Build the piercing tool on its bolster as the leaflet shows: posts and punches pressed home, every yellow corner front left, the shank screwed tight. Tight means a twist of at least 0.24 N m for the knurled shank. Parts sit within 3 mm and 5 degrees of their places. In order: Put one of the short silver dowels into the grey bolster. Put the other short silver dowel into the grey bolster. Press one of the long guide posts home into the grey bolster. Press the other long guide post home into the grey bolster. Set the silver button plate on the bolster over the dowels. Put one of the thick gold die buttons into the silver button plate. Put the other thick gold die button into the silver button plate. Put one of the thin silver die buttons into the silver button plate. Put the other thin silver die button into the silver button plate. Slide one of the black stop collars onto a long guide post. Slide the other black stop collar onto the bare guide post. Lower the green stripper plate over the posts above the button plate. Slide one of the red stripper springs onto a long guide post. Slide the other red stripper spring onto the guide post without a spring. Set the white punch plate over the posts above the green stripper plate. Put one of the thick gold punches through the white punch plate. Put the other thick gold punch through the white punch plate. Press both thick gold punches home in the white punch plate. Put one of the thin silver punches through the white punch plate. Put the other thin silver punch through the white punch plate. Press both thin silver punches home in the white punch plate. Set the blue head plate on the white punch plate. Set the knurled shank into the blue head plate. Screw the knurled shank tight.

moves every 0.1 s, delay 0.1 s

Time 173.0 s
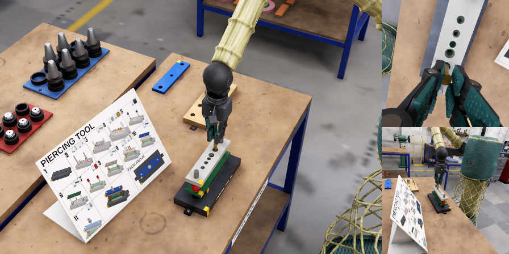C543 R519802563500600500411500546013e576680646

R500505500
R501506500
R500506500
R500505500
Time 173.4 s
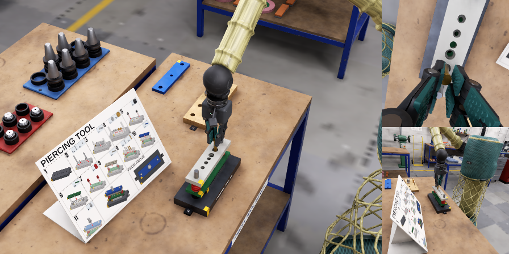C543 R519805563500600500411500546013e575681645

R500505500
R500505499
R500505499
R500505499
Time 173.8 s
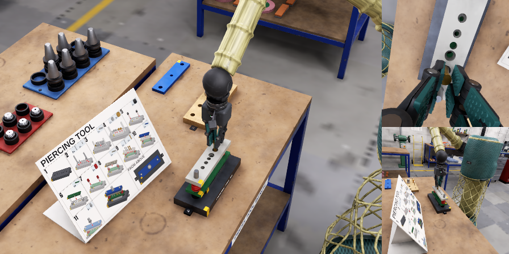C543 R519807563500600500411500546013e574682644

R500505500
R500505500
R500506500
R500506499
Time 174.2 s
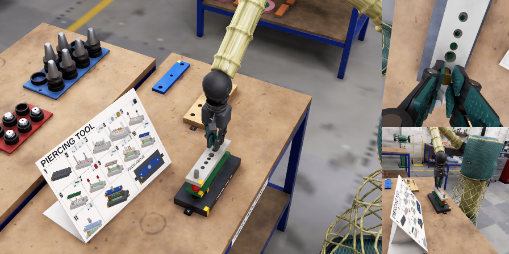C543 R519810563500600500411500546013e573683644

R500505499
R500505500
R500505500
R500505500
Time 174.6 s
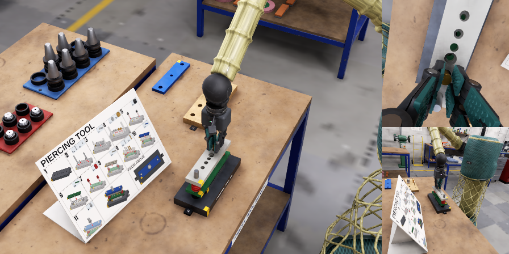C543 R519812563500600500411500546013e573684643

R500505500
R500505500e498505502
R500504500
R500503500
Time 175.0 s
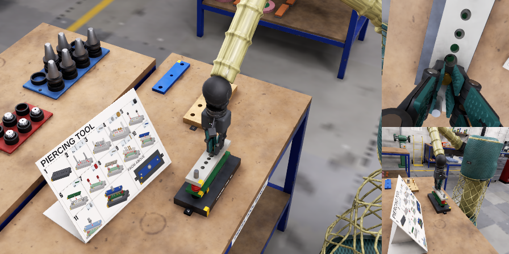C543 R518814563500600500411500546013e572686643

hold
hold
hold
hold
R500500500500500500518
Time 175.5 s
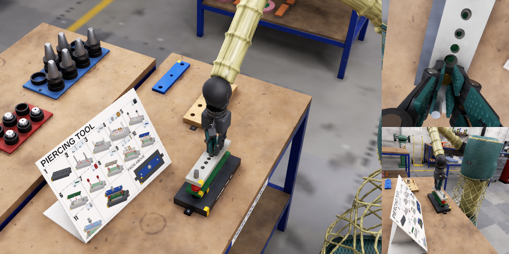C543 R518814563500600500411500546013e572686643

R500499500
hold
R500499500
R500494499
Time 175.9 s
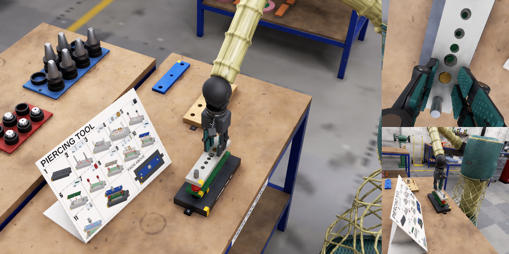C543 R518814563500600500411500546032e572686643

R500487500
R501477503
R501469508
R502468521e517485525
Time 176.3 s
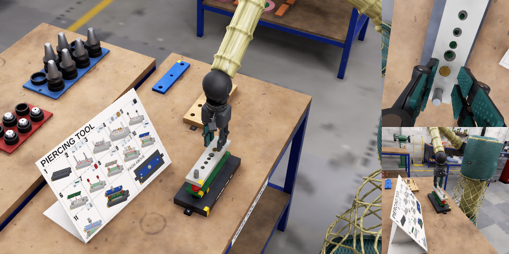C543 R519805564500600500411500546032e575681646

R504473536e521489536
R505483550e523493543
R505491559e525497546
R506499561e525501546
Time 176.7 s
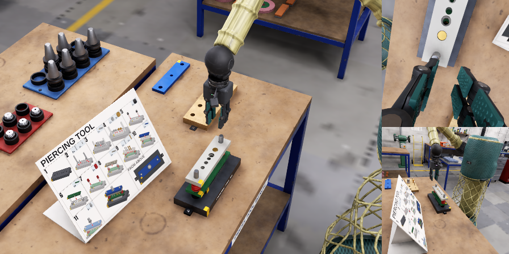C543 R520797584500600500411500546032e585677664

R506505561e525505544
R505509561e524508542
R506513561e523511540
R506516560e522512538
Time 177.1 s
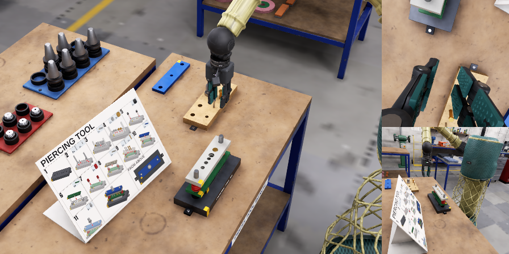C543 R523801611500600499411500546032e596681683

R506518559e522514536
R506521558e521516533
R506523556e520517530
R505525553e518518527
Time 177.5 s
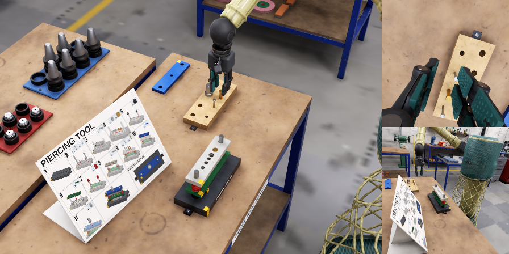C543 R525810636500600499411500546032e606688698

R504527548e514518523
R504528539e509517517
R503528529e504516512
R502525515
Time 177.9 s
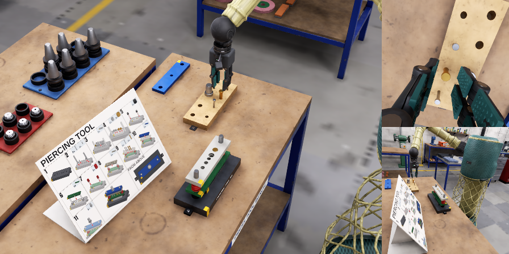C543 R527820653500600499411500546032e610694705

R501522504
R500516499
R500509498
R501504499
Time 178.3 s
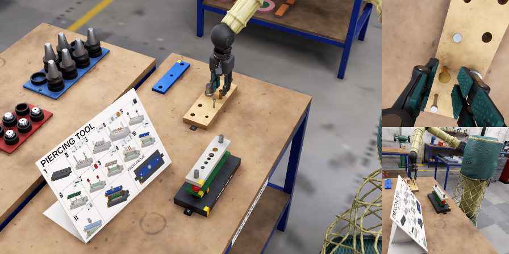C543 R527829655500600500411500546032e607699706

hold
hold
hold
R500499499500500500468
hold
